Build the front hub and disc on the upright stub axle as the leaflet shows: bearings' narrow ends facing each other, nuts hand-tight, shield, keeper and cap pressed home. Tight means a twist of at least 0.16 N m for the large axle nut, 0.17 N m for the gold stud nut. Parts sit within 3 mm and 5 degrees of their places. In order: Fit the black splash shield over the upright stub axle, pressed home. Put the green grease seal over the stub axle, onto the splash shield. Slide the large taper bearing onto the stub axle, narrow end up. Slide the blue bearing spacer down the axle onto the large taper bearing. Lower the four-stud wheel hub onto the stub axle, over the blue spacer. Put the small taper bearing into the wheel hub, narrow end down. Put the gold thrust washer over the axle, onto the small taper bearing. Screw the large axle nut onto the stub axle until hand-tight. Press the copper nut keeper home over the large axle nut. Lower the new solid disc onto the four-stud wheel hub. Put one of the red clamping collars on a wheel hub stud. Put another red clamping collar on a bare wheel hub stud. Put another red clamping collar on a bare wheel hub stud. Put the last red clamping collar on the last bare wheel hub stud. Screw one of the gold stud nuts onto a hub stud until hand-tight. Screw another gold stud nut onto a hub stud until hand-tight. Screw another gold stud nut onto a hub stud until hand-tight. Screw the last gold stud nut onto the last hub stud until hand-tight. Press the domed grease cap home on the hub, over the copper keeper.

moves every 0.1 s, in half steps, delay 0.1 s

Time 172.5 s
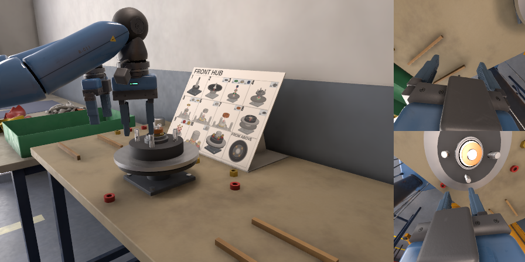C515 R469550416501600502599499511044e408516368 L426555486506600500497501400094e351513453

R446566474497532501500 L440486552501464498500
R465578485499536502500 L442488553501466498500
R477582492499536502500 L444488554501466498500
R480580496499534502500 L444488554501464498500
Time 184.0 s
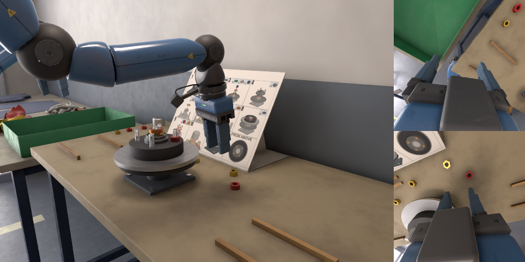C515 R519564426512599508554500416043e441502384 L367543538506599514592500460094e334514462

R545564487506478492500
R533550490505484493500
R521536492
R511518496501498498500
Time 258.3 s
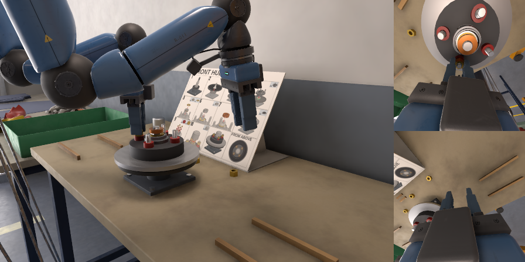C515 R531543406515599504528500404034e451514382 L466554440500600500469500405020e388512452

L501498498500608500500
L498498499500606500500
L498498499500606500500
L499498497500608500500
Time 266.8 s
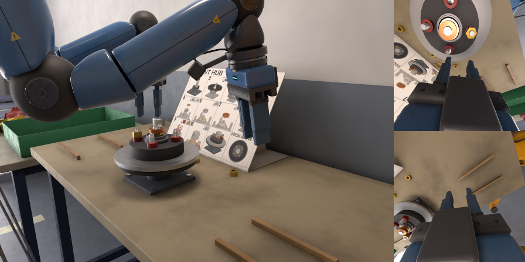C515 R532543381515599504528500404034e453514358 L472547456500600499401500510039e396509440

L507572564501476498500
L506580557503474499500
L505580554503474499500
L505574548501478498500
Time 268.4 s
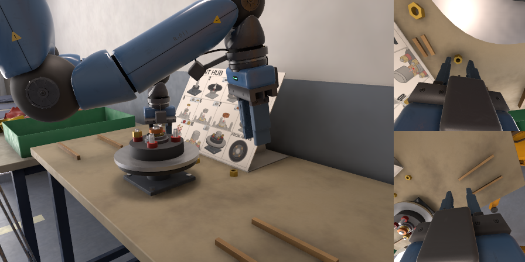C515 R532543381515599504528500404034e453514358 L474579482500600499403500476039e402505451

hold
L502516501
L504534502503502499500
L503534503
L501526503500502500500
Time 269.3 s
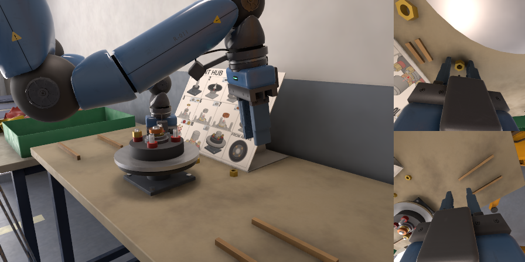C515 R532543381515599504528500404034e453514358 L475586482500600500402500478039e405503452

hold
hold
hold
hold
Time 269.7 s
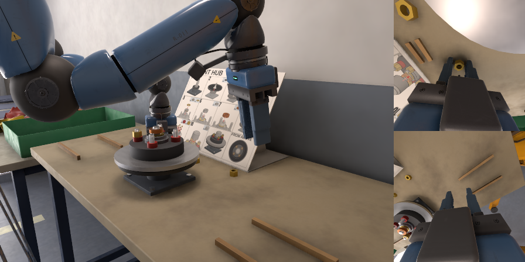C515 R532543381515599504528500404034e453514358 L475586482500600500402500478020e405503452

hold
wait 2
L500476500500498500500
L502450496500496500500
L505430483500488500500
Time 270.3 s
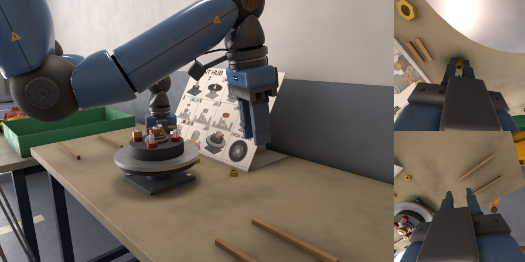C515 R532543381515599504528500404034e453514358 L475584482500600500403500478020e404503451

L510418467500478500500
L512412457500472500500
L515412452499470502500
L515414450499470502500
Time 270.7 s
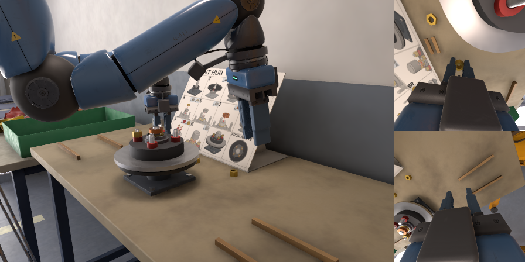C515 R532543381515599504528500404034e453514358 L477566476501600501407501464020e401506448

L520418445499472502500
L523432433499472502500
L525450422499472502500
L529472412500472500500
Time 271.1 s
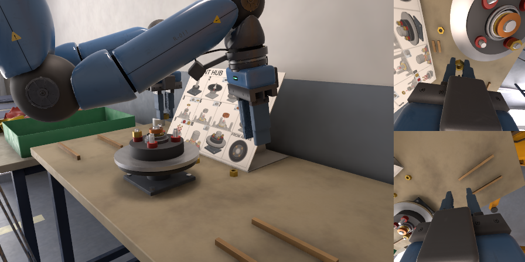C515 R532543381515599504528500404034e453514358 L482548461500600501419500442020e406504442

L529492408500472500500
L526504415498474499500
L525508428498478499500
L517510446498488499500
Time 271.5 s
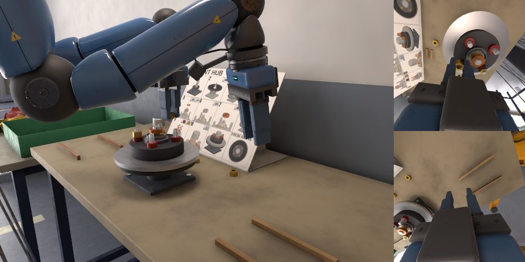C515 R532543381515599504528500404034e453514358 L487546444500600501431500428020e409503437

L511508465500488500500
L505504483500456500500
L502500495500422500500
L500498500501406498500
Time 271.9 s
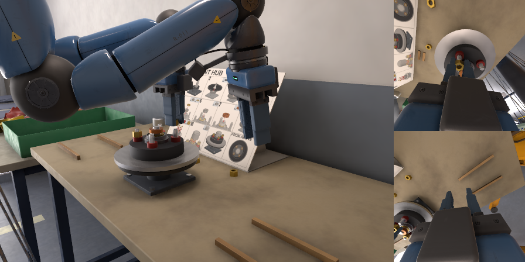C515 R532543381515599504528500404034e453514358 L490548436499600501447500415020e412501433

L497498501501404498500
L497500501498404499500
L500500500498402499500
L500500500500402500500
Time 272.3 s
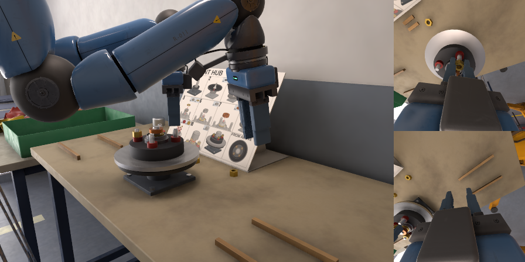C515 R532543381515599504528500404034e453514358 L490548436500600500525500403020e411501434

L500498500500404500500
L500498500500404500500
L500500500500402500500
L498500499500402500500
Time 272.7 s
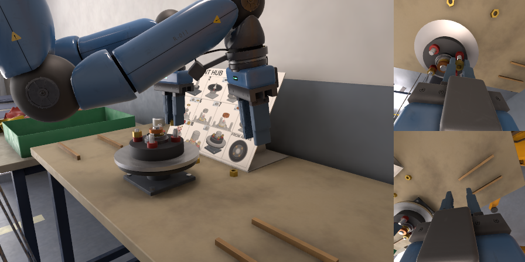C515 R532543381515599504528500404034e453514358 L490548436500600500584500446020e411501434

L498498499500402500500
L500500500500404500500
L500500500500404500500
L500498500500402500500
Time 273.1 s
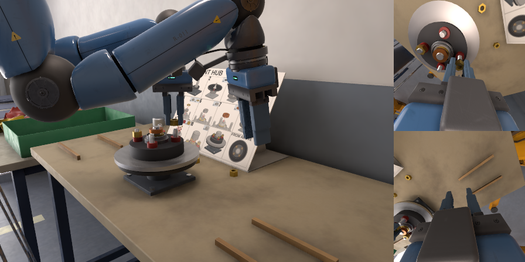C515 R532543381515599504528500404034e453514358 L490548436500600500598500517020e411501434

L500498500500402500500
L500500500500404500500
L500500500501410498500
L498500499501444498500
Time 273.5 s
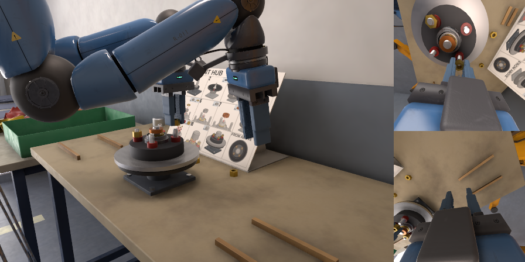C515 R532543381515599504528500404034e453514358 L490548436500600499561500579020e411502434

L498498499500482500500
L500498500
L500500500500500500500
L500500500
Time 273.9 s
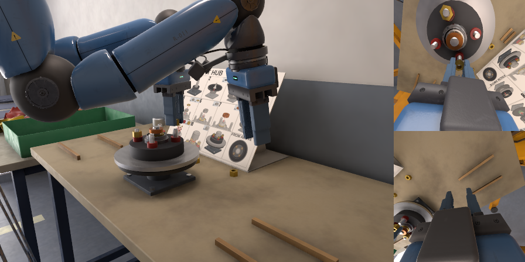C515 R532543381515599504528500404034e453514358 L490548436500600500547500588020e411502434

hold
hold
L500502500
L500506500
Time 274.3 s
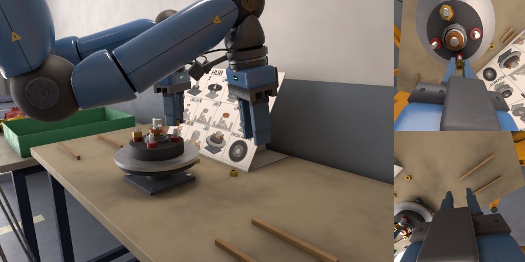C515 R532543381515599504528500404034e453514358 L490548436500600500547500588020e411502434

L500508500
L500510500
L500510500
L500506500
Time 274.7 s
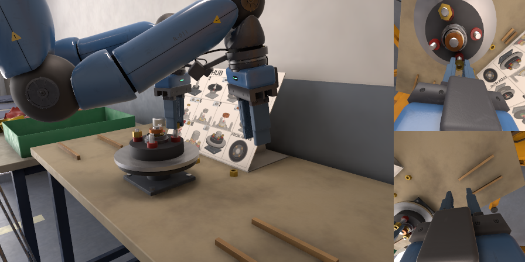C515 R532543381515599504528500404034e453514358 L490550436500600500547500588020e411502434

L500506500
L498508499
L500512500
L500512500
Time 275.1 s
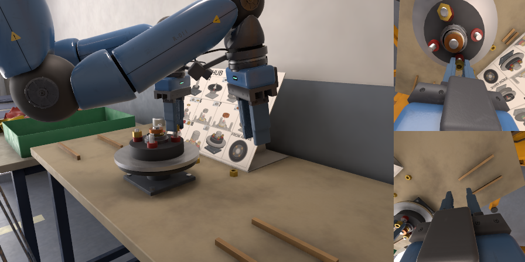C515 R532543381515599504528500404034e453514358 L490552436500600500547500588020e411502434

L500510500
L500508500
L500506500
hold
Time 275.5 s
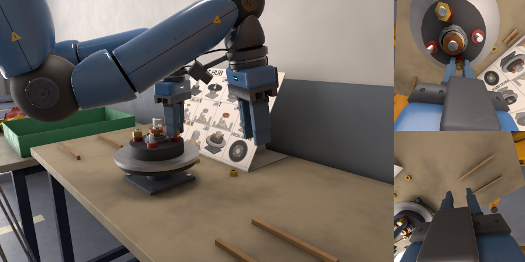C515 R532543381515599504528500404034e453514358 L490554436500600500547500588020e410502434

hold
hold
L500502500498542499500
L500502500498586499500
L501502498500602500500
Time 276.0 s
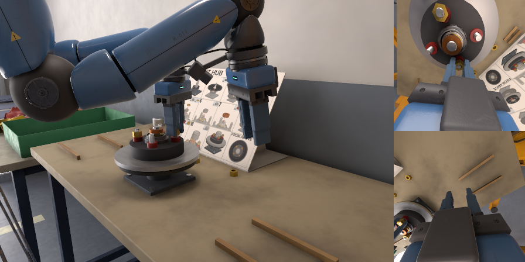C515 R532543381515599504528500404034e453514358 L490554436500600500558500581020e410502434

L501502498500604500500
L499502497498604499500
L499502497500604500500
L499502497500604500500
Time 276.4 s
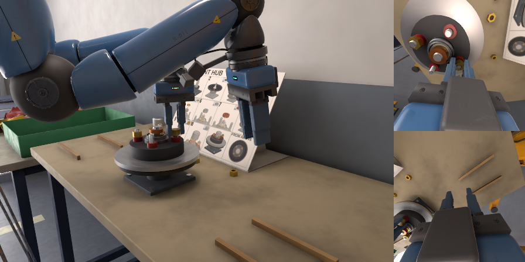C515 R532543381515599504528500404034e453514358 L490554436500600500600500507020e411502434

L498502499500604500500
L498502499500606500500
L496502498500604500500
L496502498500604500500
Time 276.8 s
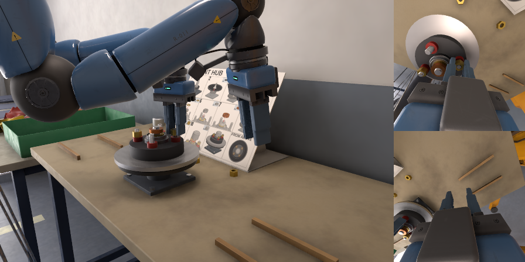C515 R532543381515599504528500404034e453514358 L491554436500600500575500434020e411502434

L496502498500604500500
L496502498500604500500
L496502500500604500500
L496502500500604500500
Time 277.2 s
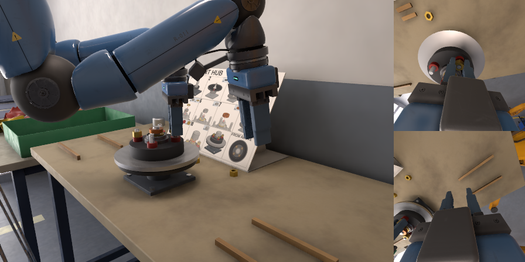C515 R533543381515599504528500404034e453514358 L491554436500600500506500400020e411502434

L496502500500604500500
L496502500500602500500
L497502503500602500500
L497502503501604498500
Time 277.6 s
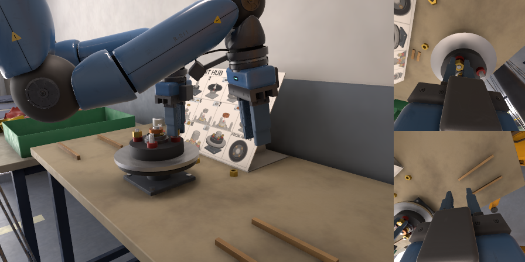C515 R532543381515599504528500404034e453514358 L491554436500600500434500425020e411502434

L497502503501604498500
L497502503500604500500
L498502504500604500500
L498500504501604498500
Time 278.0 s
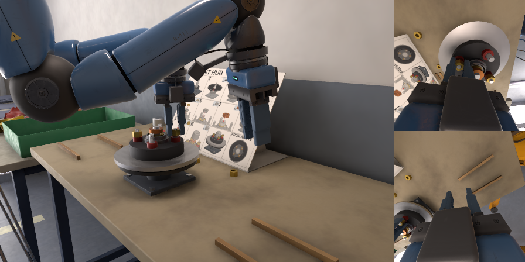C515 R532543381515599504528500404034e453514358 L491554435500600500400500495020e410502434

L498500504501602498500
L498500504501602498500
L498500504501604498500
L501500503501604498500
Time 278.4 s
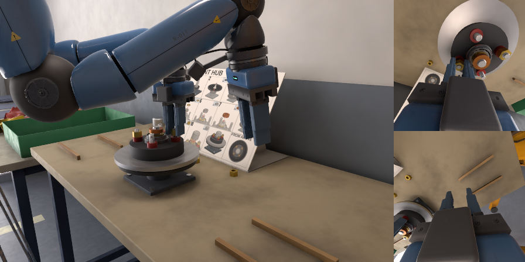C515 R532543381515599504528500404034e453514358 L490554436501600500419501559020e410502434

L501500503501596498510
L501500503501558498500
L501500503500520500500
hold
